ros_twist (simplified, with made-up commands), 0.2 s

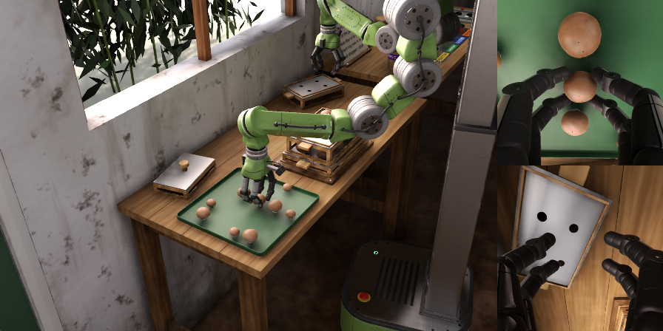R 429 -396 130, 0 0 -100, -96 26 0, 54, tips 18 -35 147, 18 35 147, -18 35 147, -18 -35 147. L 440 373 32, 0 0 -100, 26 96 0, 22, tips 18 20 147, 18 -18 147, -18 -18 147, -18 18 146. Base. Camera -37 1559 960, 33 -78 -54, -93 -36 -5

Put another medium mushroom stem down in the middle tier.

right_twist: {linear: {x: 0.000, y: 0.000, z: 0.000}, angular: {x: 0.00, y: 0.00, z: 0.00}}
right_gripper: {position: 0.054}
right_thumb: {thumb_x: 0.000, thumb_y: 0.000, thumb_z: 0.000}
right_index: {index_x: 0.000, index_y: 0.000, index_z: 0.000}
right_middle: {middle_x: 0.000, middle_y: 0.000, middle_z: 0.000}
right_ring: {ring_x: 0.000, ring_y: 0.000, ring_z: 0.000}
left_twist: {linear: {x: 0.000, y: 0.000, z: 0.000}, angular: {x: 0.00, y: 0.00, z: 0.00}}
left_gripper: {position: 0.004}
left_thumb: {thumb_x: 0.000, thumb_y: -0.011, thumb_z: -0.005}
left_index: {index_x: 0.000, index_y: 0.013, index_z: -0.007}
left_middle: {middle_x: 0.000, middle_y: 0.012, middle_z: -0.004}
left_ring: {ring_x: 0.000, ring_y: -0.017, ring_z: -0.007}
cmd_vel: {linear: {x: 0.000, y: 0.000}, angular: {z: 0.00}}
